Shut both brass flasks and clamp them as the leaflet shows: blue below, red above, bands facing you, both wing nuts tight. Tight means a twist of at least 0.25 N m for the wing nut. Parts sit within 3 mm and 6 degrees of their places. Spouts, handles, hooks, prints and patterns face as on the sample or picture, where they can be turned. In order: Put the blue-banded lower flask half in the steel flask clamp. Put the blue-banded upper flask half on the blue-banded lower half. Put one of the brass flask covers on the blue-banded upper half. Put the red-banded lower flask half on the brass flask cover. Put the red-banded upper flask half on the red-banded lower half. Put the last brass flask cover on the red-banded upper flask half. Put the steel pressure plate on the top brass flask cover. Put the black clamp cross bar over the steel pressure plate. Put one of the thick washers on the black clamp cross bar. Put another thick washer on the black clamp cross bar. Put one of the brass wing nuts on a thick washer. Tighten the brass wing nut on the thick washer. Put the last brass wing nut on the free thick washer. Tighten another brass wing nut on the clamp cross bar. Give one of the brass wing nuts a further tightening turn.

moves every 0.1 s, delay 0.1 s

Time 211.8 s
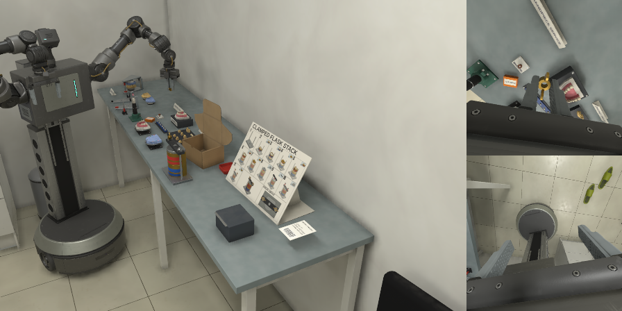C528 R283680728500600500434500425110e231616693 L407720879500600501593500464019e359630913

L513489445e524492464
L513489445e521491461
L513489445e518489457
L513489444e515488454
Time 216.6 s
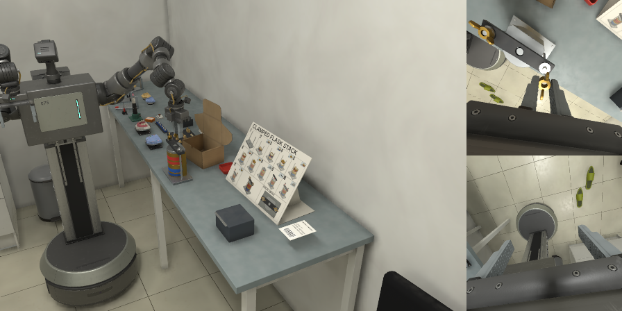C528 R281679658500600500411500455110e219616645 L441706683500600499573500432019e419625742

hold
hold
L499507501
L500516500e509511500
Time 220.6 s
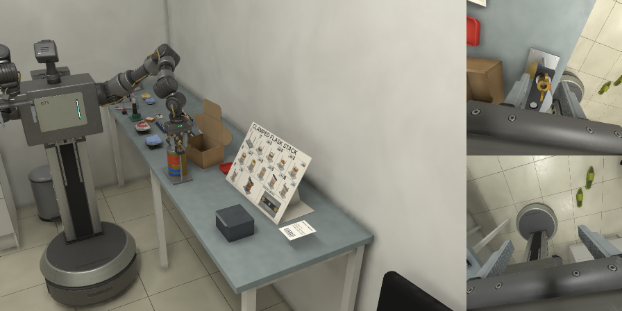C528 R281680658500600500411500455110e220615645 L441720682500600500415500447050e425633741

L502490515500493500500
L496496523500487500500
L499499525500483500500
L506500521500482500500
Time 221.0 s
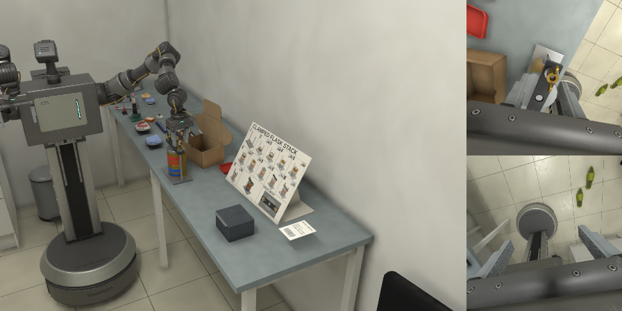C528 R281680657500600500411500455110e220615645 L442717688500600500420500440050e426631747

L515501511500482500500
L519501503501482500500
L520501493500482500500
L516501485500482499500
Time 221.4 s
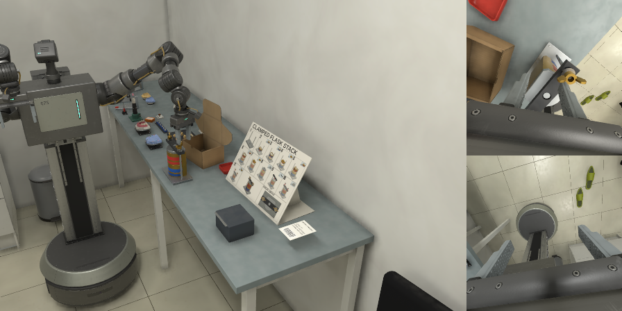C528 R281680658500600500411500455110e220615645 L446717693500600500438500422050e428633751

L508501481500482499500
L496501481500482500500
L484500486500483500500
L476499491500482500500e501503499
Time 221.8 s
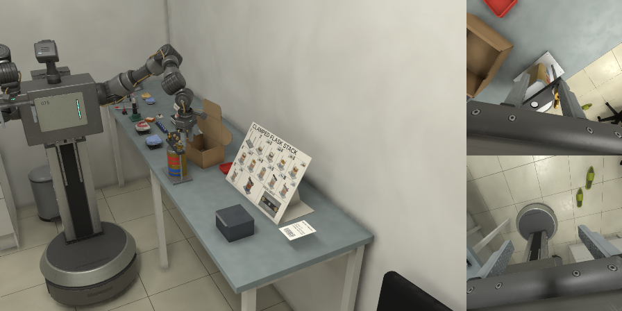C528 R282680658500600500411500455110e220615645 L450718687500600500459500409049e427634744

L470499499500482500500
L470500507500483500500
L474500514500483500500
L483499519499483500500e502495521
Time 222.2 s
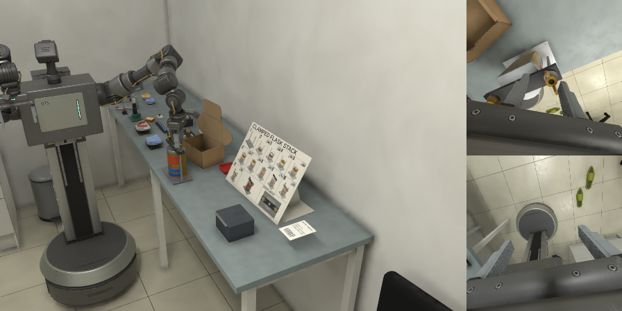C528 R282680657500600500411500455110e220616645 L440718686501600500483501401050e428635746

L497499520500482501500
L507500518500482501500
L517501513500482501500
L521501506500483500500e500500501
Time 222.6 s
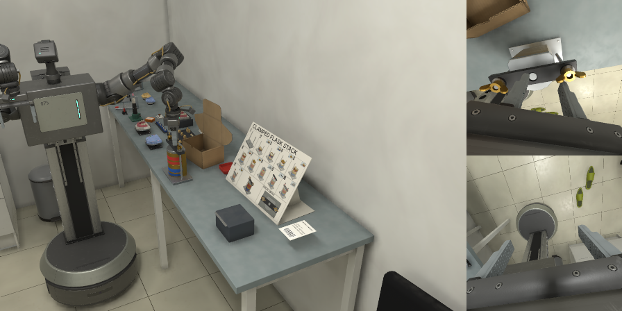C528 R281680658500600500411500455110e219616645 L437718693500600500508500400050e429634753

L521501497501482500500e495496490
L515500487501482500500e494496482
L504500481500482500500
L493500477500483499500
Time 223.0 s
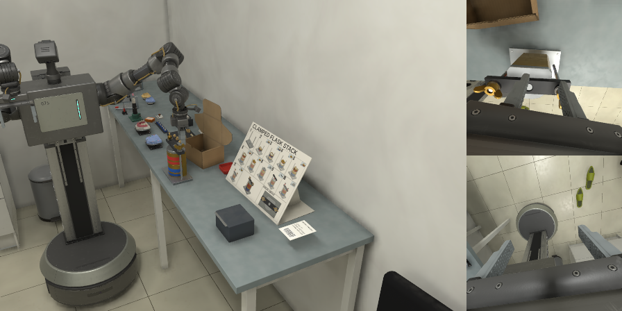C528 R281679658500600500411500455110e220616645 L444718693500600500532501405049e428634751

L483500477500483499500
L476500480500482500500
L471500488499482500500
L472499497499483500500
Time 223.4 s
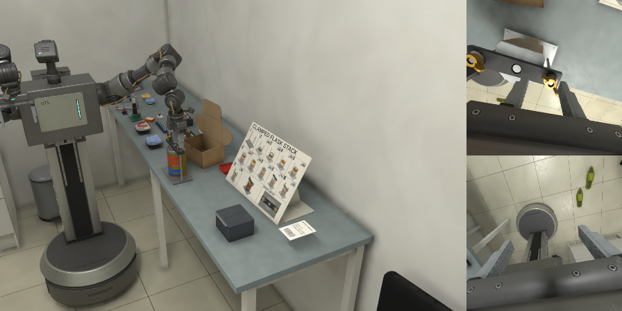C528 R282680658500600500411500455110e220616645 L439718685500600501555500416050e426633744

L480499508500483500500
L489500516500483501500
L499500520500482501500
L508500520500482501500
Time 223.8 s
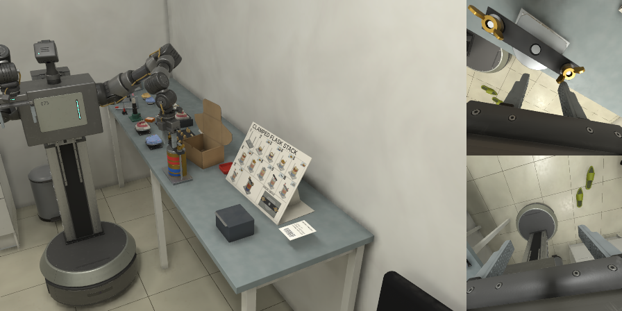C528 R281680657500600500411500455110e220616645 L431718686501600500573500432050e427633746

L515500515500482500500e502499512
L519500508501482500500e499498504
L518500495500482500500
L514501484500482500500
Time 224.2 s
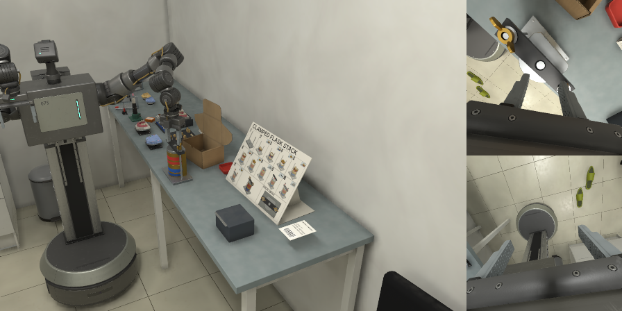C528 R281680658500600500411500455110e219616645 L435718692500600500588500453050e429634752

L508501475500482500500
L500501470500483499500
L491501470500483499500
L484500474500483500500
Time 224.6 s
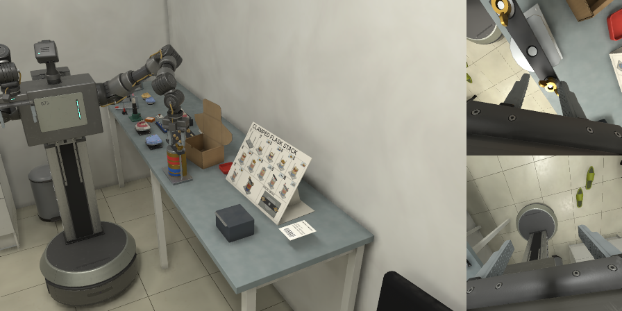C528 R281679658500600500411500455110e220616645 L439718684500600500597500476050e427635743

L481499485500483500500
L480499497499483500500
L483500510499483500500
L489500518500482500500
